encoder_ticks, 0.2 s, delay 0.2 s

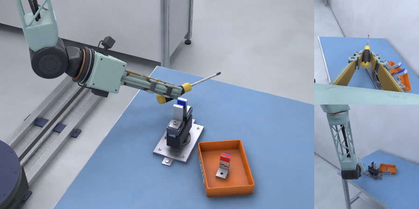R joints 8 52 123 132 57 -21, 885 89 80, 69 53 -49, 72 -58 38, 32. Torso joints 166. Camera 1259 -827 881, -31 69 -65, 92 40 -1
2143,2639,3443,3545,2697,1805,32,166

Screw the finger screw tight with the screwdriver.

2265,2687,3263,3260,2850,1513,0,166
